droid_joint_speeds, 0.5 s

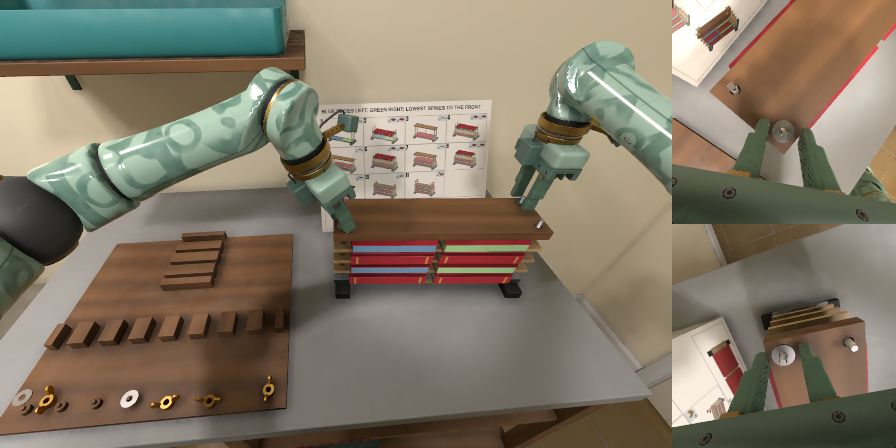R joints 88 39 -61 63 123 -136 -21, 600 -357 177, 0 0 -100, -100 -1 0, 32. L joints 91 19 -74 88 -125 98 -21, 532 -10 182, 12 -36 -93, -87 -49 8, 32. Torso joints 311. Base. Head 0 42. Camera 160 0 504, 74 0 -67, 0 -100 0

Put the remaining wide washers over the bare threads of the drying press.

[0.17, -0.04, -0.21, 0.18, 0.25, -0.04, 0.56, 0.71, 0.09, 0.04, 0.02, 0.06, 0.02, 0.13, 0.16, 0.71, 0.000, 0.000, 0.000, 0.000, 0.00, 0.00]
